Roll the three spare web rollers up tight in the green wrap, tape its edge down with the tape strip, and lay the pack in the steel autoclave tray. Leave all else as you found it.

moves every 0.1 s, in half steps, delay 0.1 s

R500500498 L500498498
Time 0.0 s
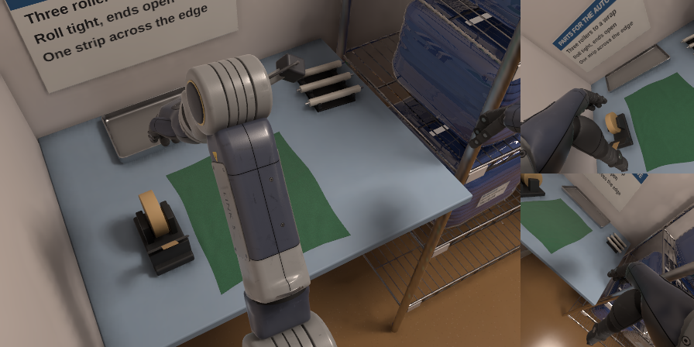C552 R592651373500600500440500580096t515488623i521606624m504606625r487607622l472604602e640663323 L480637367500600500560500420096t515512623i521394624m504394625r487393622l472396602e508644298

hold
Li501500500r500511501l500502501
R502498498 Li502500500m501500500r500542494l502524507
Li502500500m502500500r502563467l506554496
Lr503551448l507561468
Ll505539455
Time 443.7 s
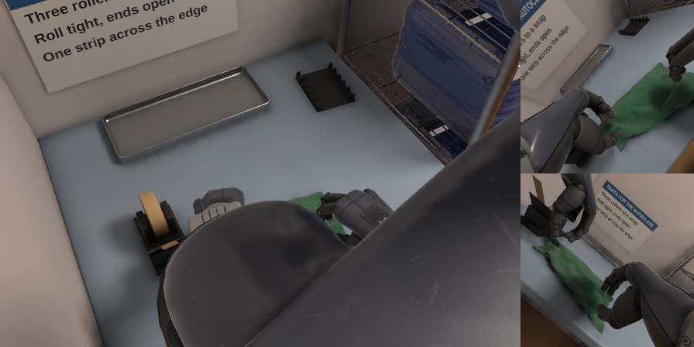C552 R527687368471589536443454568026t515528623i524569625m506569625r490540566l479539559e608638276 L488681362499600505514505401024t515472624i524434625m507433625r490460566l479461559e511663267

R474492492t500499501
hold
R500500500
hold
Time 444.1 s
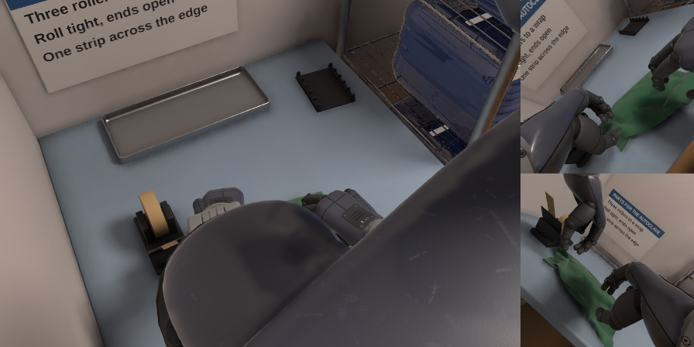C552 R521685367469588535441453566030t515524624i523570626m506569625r490540566l478539559e606640277 L488681362499600505514505401024t515472624i524434625m507433625r490460566l479461559e511663267

L501502496500498500500
L499516482499488504500t500495499i500502500m500502500
L497528470498480511500t500499500i500501500m500501500e529482455
L497532468498478513500t500496500i500501500m500501500
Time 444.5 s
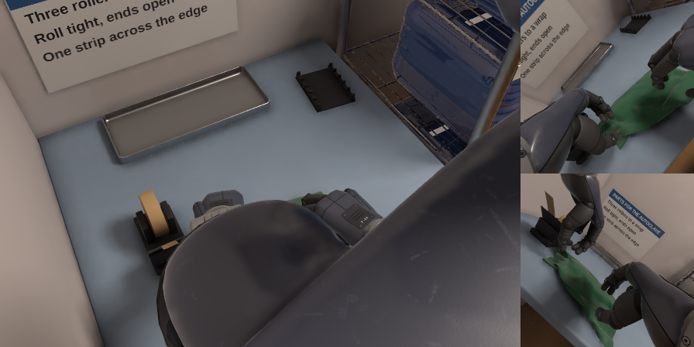C552 R521685367468588534441453566030t515524625i523570626m506569625r490540566l478539559e606641277 L487683361498600504518504402022t515471624i524434625m507434625r490460566l479461559e512662264

L497532472498480511500t500502500i500499500
L499534484t500502500
L501534496
L500528500
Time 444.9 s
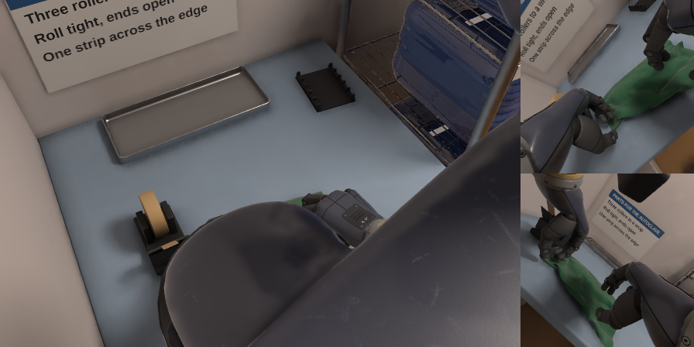C552 R521685367468588535441453566030t515524625i523570626m506569625r490540566l478539559e606641278 L486691355491600502530505405022t515471624i524435625m507435625r490460566l479461559e518658256

L500518500t500497500i500504500m500503500
L500508502t500496500m500504500
L499502504i500504500m500504500
L499500504t500497500i500505500m500504500
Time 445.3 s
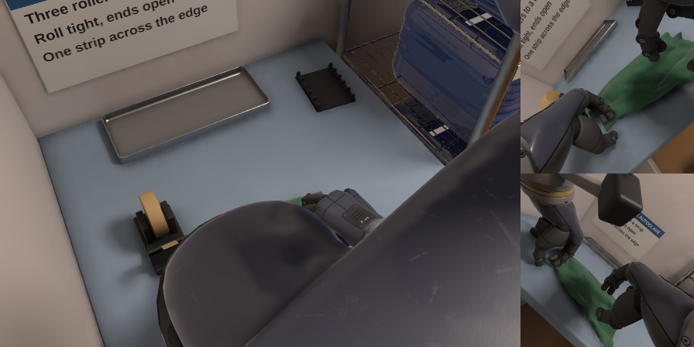C552 R521685367468588535441453566030t515524625i523570626m506569625r490540566l478539559e606641277 L486695355491600502530505405016t515469624i524438625m507438625r490460566l479461559e518658256

L499500504t500497500m500504500
L499500506t500497500i500505500m500504500
L499500506t500497500i500505500m500505500
L499500506t500496500i500505500m500505500
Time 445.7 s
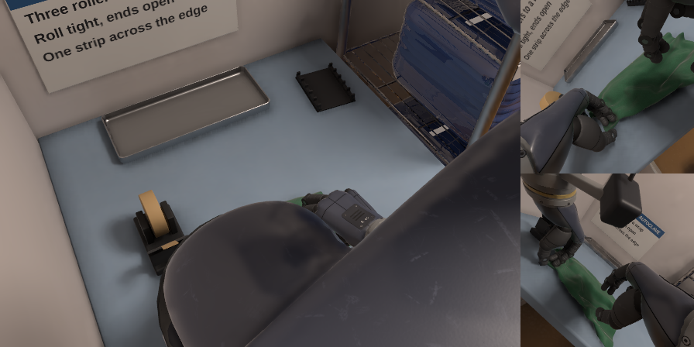C552 R521685367468588535441453566030t515524625i523570626m506569625r490540566l478539559e606641277 L486695357491600502530505405008t515466624i524443625m507442625r490460566l479461559e517659257

L499500504i500505500m500505500
L500500502t500496500i500505500m500505500
Lt500496500i500505499m500505500
Lt500496500i500505499m500505500
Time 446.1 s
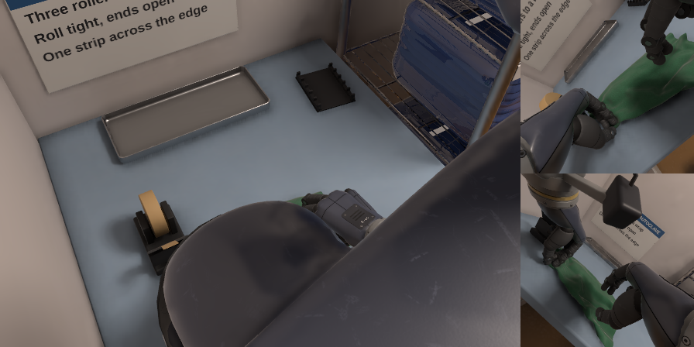C552 R521685367468588535441453566030t515524625i523570626m506569625r490540566l478539559e606641277 L486694357491600502530505405000t515462624i524449626m507449625r490460566l479461559e517659258

Lt500496500m500504500
Lt500494500
Lt500493499
L500492498t500492499
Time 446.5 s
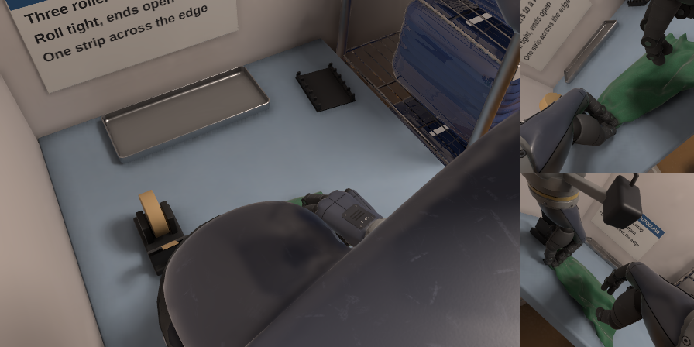C552 R521685367468588535441453566030t515524625i523570626m506569625r490540566l478539559e606641277 L486694357491600502530505405000t515461625i524452625m507451627r490460566l479461559e517659258

L499482496t500493498i499503499m499505498
L501478496t501488495i498506497m499507496r500499498l500499499
L501478494498498500500t502481492i496509496m498510494r500500497l501500497
L500480490496498499500t502480492i496509496m498510494l501500497
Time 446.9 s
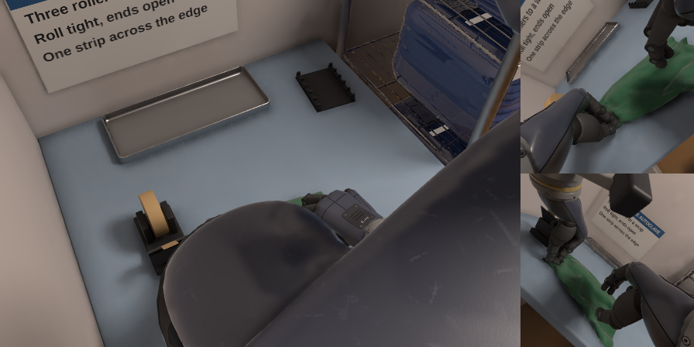C552 R521685367468588535441453566030t515524625i523570626m506569625r490540566l478539559e606641277 L486691357491600502530505405000t515459625i525452625m507452626r490460565l479461559e517659258

L500480490496500499500r500500497l501500497
L500482490496500499500t501493497i499501499m502500498r500500497l500500498
L500482490496500499500t502494498i499502499l500499498
L501488494t502492497i499503498m503500498r499499498
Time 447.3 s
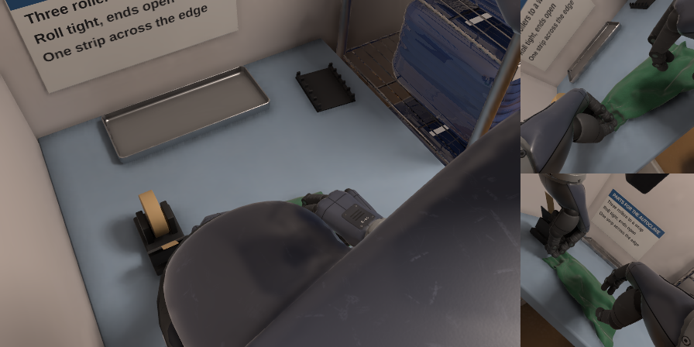C552 R521685367468588535441453566030t515524625i523570626m506569625r490540566l478539559e606641277 L486687354492600499531501405000t514455624i524451625m503454624r491460561l479461555e516660259

L502496498498500500500t501494498i499504499m501502499r499500497l500499498
Lt500498499i499502499m501500500r500499498
Lt500499499i499502499m499499500r500499500l500499500
Lt500500499m499499500r500499502l500500502
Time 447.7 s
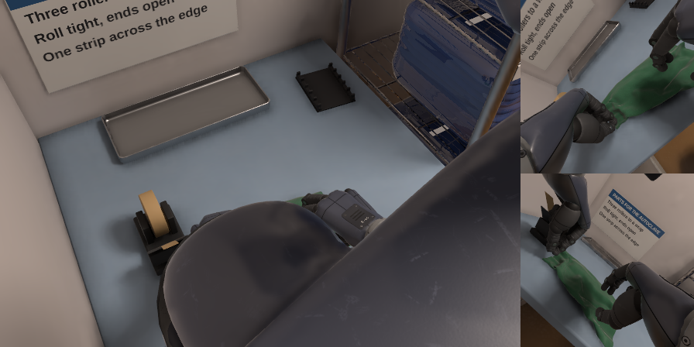C552 R521685367468588535441453566030t515524625i523570626m506569625r490540566l478539559e606641277 L486686354492600497531500405000t516456624i524449626m507451625r490459559l479460553e516660259

Lt500498499m499500500r500500503l500501503
Lr500500502
L499508506502500500500l501500500
L499518516506500501500r500500499
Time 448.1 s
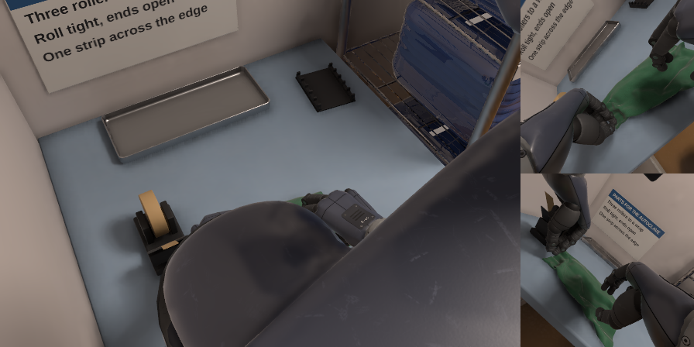C552 R521685367468588535441453566030t515524625i523570626m506569625r490540566l478539559e606641277 L486686354492600497531500405000t516456624i524449625m505450625r490459561l478460556e516660259

L499522520507500503500
L501522518507500503500t500498499
L502520512
L502518502
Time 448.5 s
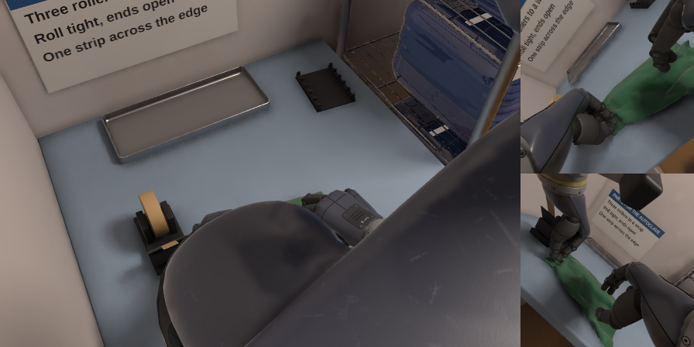C552 R521685367468588535441453566030t515524625i523570626m506569625r490540566l478539559e606641277 L485691358490600502531504405000t516456623i524449625m505451625r490459561l479460555e516660259

L500514500
L500514500
L501510496t500494498i499507498m500506499
L502504487t501487495i498510496m499509497r500499499l500500499
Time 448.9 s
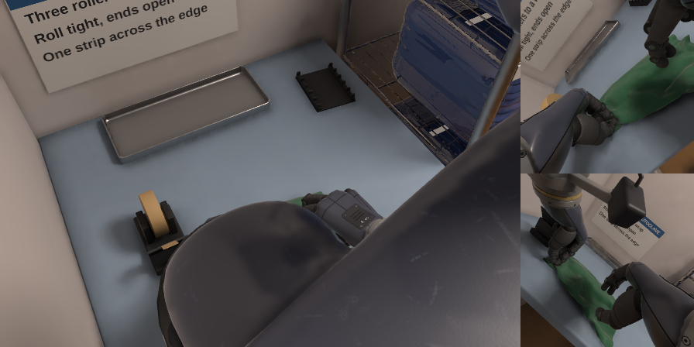C552 R521685367468588535441453566030t515524625i523570626m506569625r490540566l478539559e606641277 L485694358490600502531505405000t516456623i524449625m505451625r490459561l479460555e516660259

L503500483t501484494i497511496m499510496r500499498l500499498
L503500483r500500497
L503500483r499499497l500499498
L503500483t502487495i495509496m502505497l500499498
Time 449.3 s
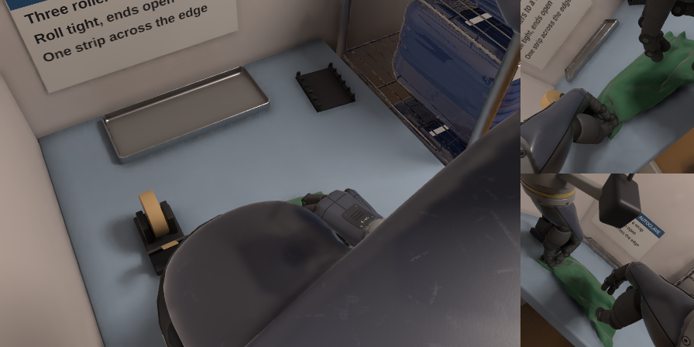C552 R521685367468588535441453566030t515524625i523570626m506569625r490540566l478539559e606641277 L486695355490600502531505405000t515453623i526452625m503456624r490458559l479459553e518658256

L503498483
L503500483r500499499
L502500489i496510496r500499499
hold
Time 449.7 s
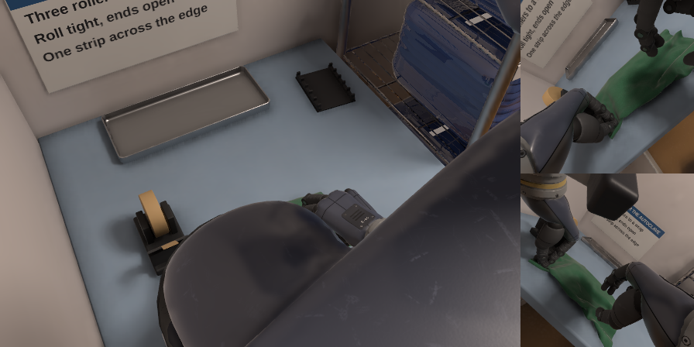C552 R521685367468588535441453566030t515524625i523570626m506569625r490540566l478539559e606641278 L486695352490600502531505405000t516453623i525451625m506456624r490458557l478458551e520656252

hold
hold
hold
hold
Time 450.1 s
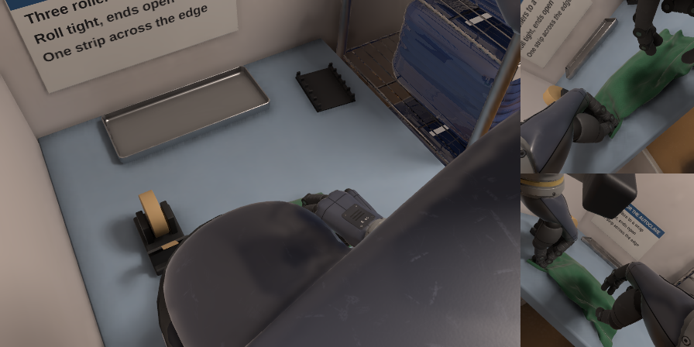C552 R521685367468588535441453566030t515524625i523570626m506569625r490540566l478539559e606641277 L486695351490600502531505405000t516453623i525451625m506456624r490457556l478458551e520655251

hold
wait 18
R509486505495500495500 L502484500
R518476513490498491500t500496500i500503500m500504500 L504470501
R531476529488496488500t500495500i500505500m500505500 L509464507504502499500t500495497i498503499m500498499r500501502l500501501
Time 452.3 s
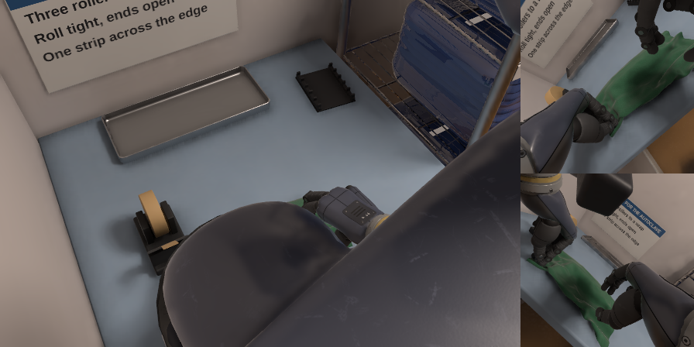C552 R523683368471591531439458567032t515524625i523570626m506570625r490540566l478539559e609643280 L487691351490600502531505405000t516453623i525451625m506456624r490457556l478458551e520656252

R544480543485492484500 L516464509506504499500t499511501i499491501m500490500r500504504l501503503
R554484554483488483500 L522466510506504499500t499518501i499483500m501480501r500502508l501502507
R557488559483486481500 L524466512508504497500t499521502i500483501m500481503r500501507
R557488561483486481500 L526468512510504496500t499517501i499487499m500483502l500500504
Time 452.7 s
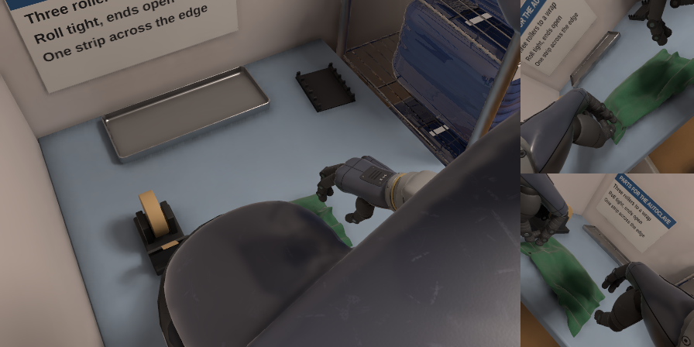C552 R533680377480596520431472566040t515519625i523574626m507574625r490540566l478539559e614652294 L490685353491599506529509405006t516463624i524441627m506442624r490460562l479461556e519656252

R555490560483484483500 L531476513512502498500t500502501i499499499m500498501r500500502l500500502
R544498553488476488500 L550498518516492501500t500505500i499495499m500494500
R533506549495470495500 L571522522523482504500t500513500i500487499m500487500r500500501
R526508546498468498500 L583532524525480506500t500518500i500481500m500482500
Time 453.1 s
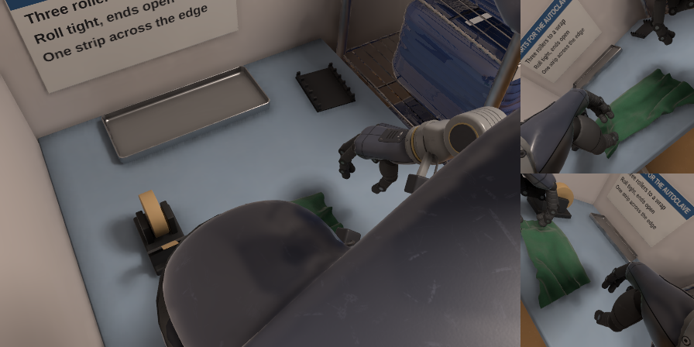C552 R544679391488599508417486554040t515519625i523574626m507574625r490540566l478539559e605663313 L501683359490598519534521408033t515477624i524429626m506429626r490460565l479461559e521653248

R524508543500470500500 L586534526525480504500i500487500
R515506528500478500500 L560522520519488503500
R504502511 L526508508
hold
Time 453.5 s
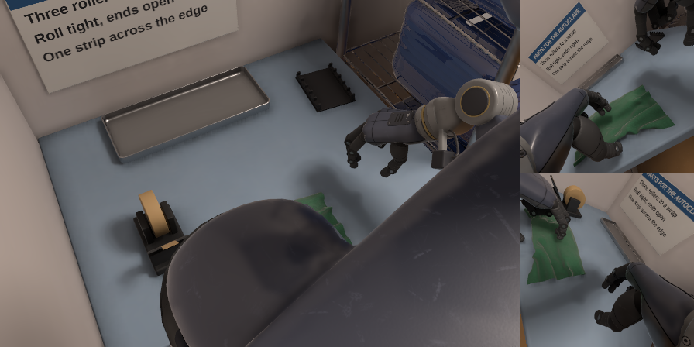C552 R548681398487599505409486540040t515519625i523574626m507574625r490540566l478539559e600665321 L514688364485594530541533415059t515490625i524416626m506416626r490460566l479461559e527650247

hold
R499500496
L500498498
hold
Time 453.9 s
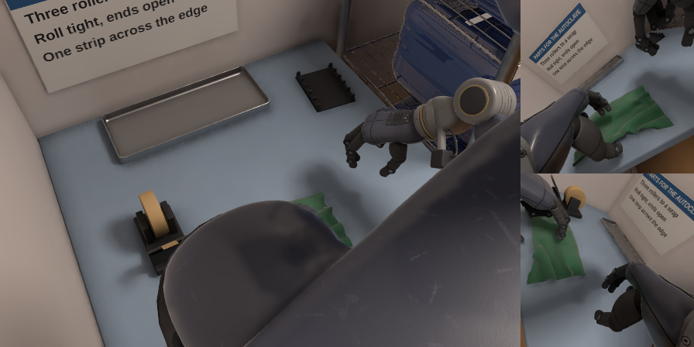C552 R547681398487599505409486540040t515519625i523574626m507574625r490540566l478539559e600665322 L514688363485594530541534415059t515490625i524416626m506416626r490460566l479461559e528650247

L500498498
hold
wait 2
Lt501500500i500498500
Lt521488500i501486498m500493501r500500502l500500501
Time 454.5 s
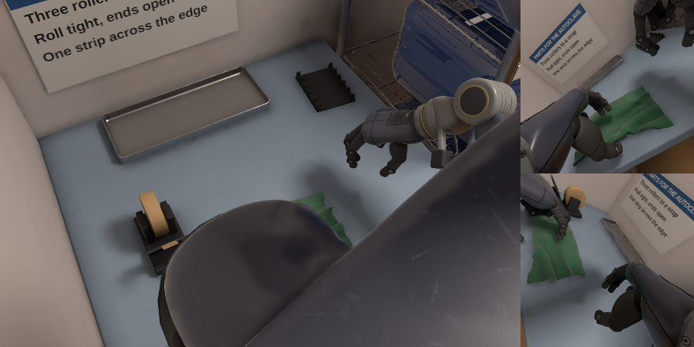C552 R547681398487599505409486540040t515519625i523574626m507574625r490540566l478539559e600665322 L514688363485594530541534415059t515490625i524416626m506416626r490460566l479461559e528650247

Lt547465491i502470493m500473500r499497524l500502508
Lt553442474i502453481m499450491r495464552l495489534
Lt530430458i502457476m498448482r493412539l485449542
Lt495437457i501477484m498464481r494405509l480420518
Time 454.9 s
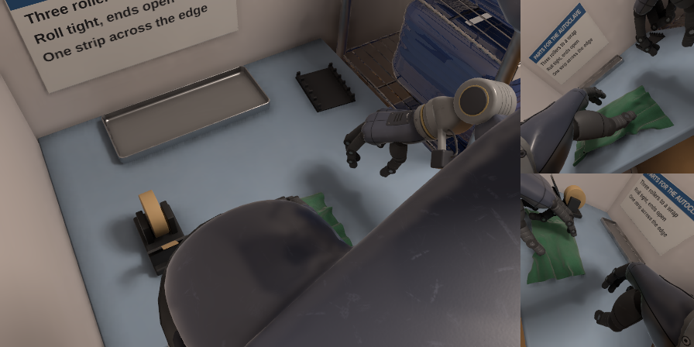C552 R547681398487599505409486540040t515519625i523574626m507574625r490540566l478539559e600665321 L514688363485594530541533415057t570448610i526375614m506377623r488444609l479458583e528650247

Li500492492r497433480l485434495
Lt490484487i500497496m500491492l496464482
Lt494495497i500495494m500494494r500491491l500489490
L500508502502498502500t496498500l500495494
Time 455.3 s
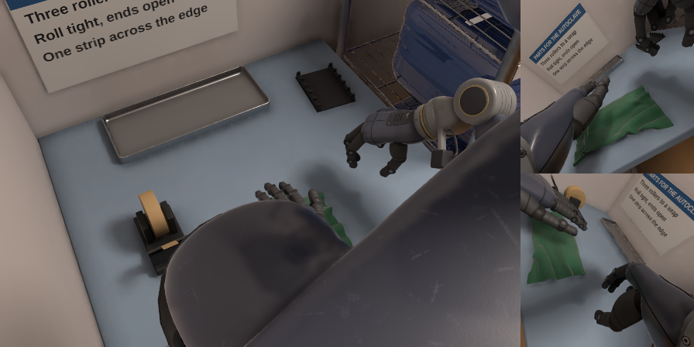C552 R547681398487599505409486540040t515519625i523574626m507574625r490540566l478539559e600665322 L514688363485594530541534415029t560398574i527360600m504350605r483358600l460381589e528650247

L500534510509498503500r500498498l500498497
L501556518513500504500t498500501
L503566520513500506500t499500500
L503562518511498506500
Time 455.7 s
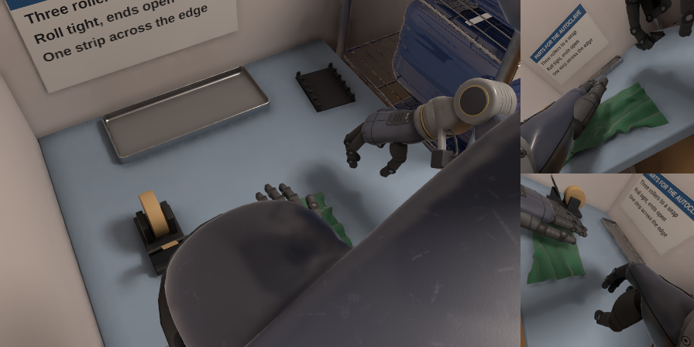C552 R547681398487599505409486540040t515519625i523574626m507574625r490540566l478539559e600665322 L514698367482591537540541418030t555397575i527357597m504347602r483355597l460378585e527651249

L502550510
L500536502
L500522498e499504504
L502514498
